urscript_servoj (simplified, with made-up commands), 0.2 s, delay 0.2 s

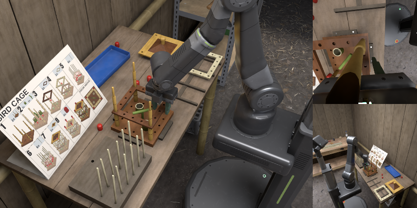R joints -33 29 113 0 38 -56, 386 136 74, 0 0 -100, -100 1 0, 42. Torso joints 466. Base. Camera 10 929 1081, 30 -60 -75, -89 -45 0
servoj([-0.5809, 0.5026, 1.9737, -0.0051, 0.6646, -0.9809])
rq_move(157)
set_torso([0.466])
set_base([0.000, 0.000, 0.0000])

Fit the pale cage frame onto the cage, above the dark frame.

servoj([-0.5824, 0.4810, 1.9688, -0.0064, 0.6907, -0.9785])
set_base([0.000, 0.000, -0.0002])
